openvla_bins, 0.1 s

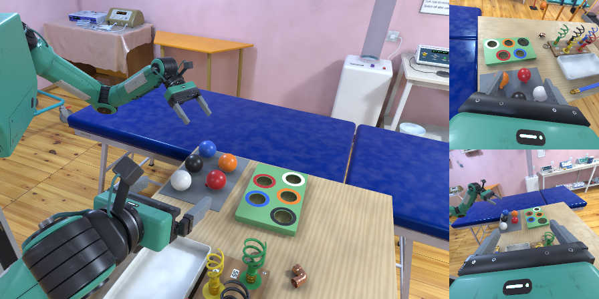R -86 73 532, 38 -22 90, 91 25 -32, 110. L -92 -113 1086, 56 82 -14, -67 34 -65, 90. Camera 731, 4 -84 -54

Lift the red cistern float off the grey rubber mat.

128 128 128 128 128 128 255 133 146 128 138 131 133 209
